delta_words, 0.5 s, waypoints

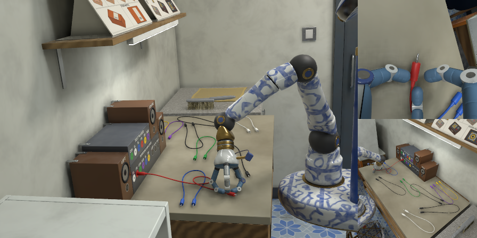R 109 678 1260, -6 82 -56, -90 -29 -33, 24, tips 0 -20 132, 17 10 133, -17 10 132. Base. Camera 687, -3 30 95, 100 8 0

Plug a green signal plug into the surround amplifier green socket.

R up 6 open 1t500500500i500500500m499500500 B500500500
